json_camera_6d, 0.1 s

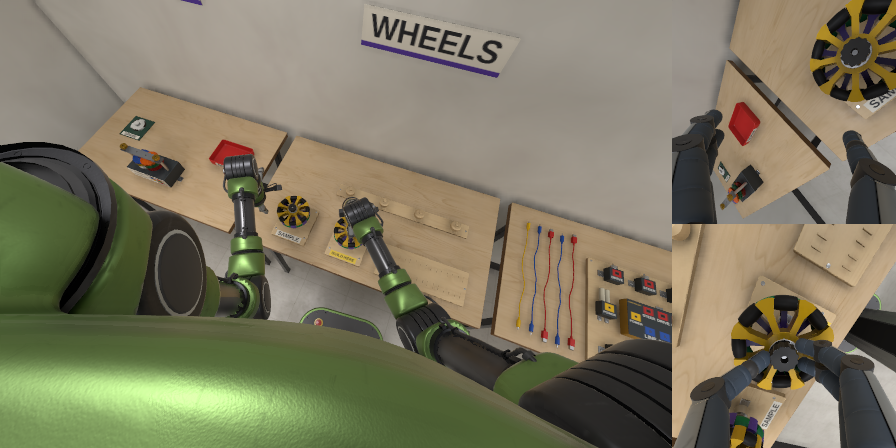R 57 12 976, 2 46 89, 17 87 -46, 27, tips 0 -23 145, 12 21 146, -12 22 146. L -264 -118 945, -8 -17 98, 12 98 18, 126, tips 0 75 145, 12 -74 147, -12 -74 147. Base. Camera 1034, 0 -40 -92
{"right": {"position": [0.057, 0.012, 0.976], "rotation": [0.986, -0.155, 0.064, 0.167, 0.872, -0.460], "gripper": 0.027, "thumb": [0.000, -0.023, 0.145], "index": [0.012, 0.021, 0.146], "middle": [-0.012, 0.022, 0.146]}, "left": {"position": [-0.264, -0.118, 0.945], "rotation": [0.989, -0.134, 0.059, 0.121, 0.976, 0.183], "gripper": 0.126, "thumb": [0.000, 0.075, 0.145], "index": [0.012, -0.074, 0.147], "middle": [-0.012, -0.074, 0.147]}, "base": [0.000, 0.000, 0.000]}

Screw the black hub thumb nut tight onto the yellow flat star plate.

{"right": {"position": [0.057, 0.013, 0.976], "rotation": [0.998, -0.052, 0.018, 0.054, 0.883, -0.466], "gripper": 0.024, "thumb": [0.000, -0.024, 0.145], "index": [0.012, 0.016, 0.146], "middle": [-0.012, 0.018, 0.146]}, "left": {"position": [-0.264, -0.118, 0.945], "rotation": [0.989, -0.134, 0.059, 0.122, 0.975, 0.184], "gripper": 0.126, "thumb": [0.000, 0.075, 0.145], "index": [0.012, -0.074, 0.147], "middle": [-0.012, -0.074, 0.147]}, "base": [0.000, 0.000, 0.000]}
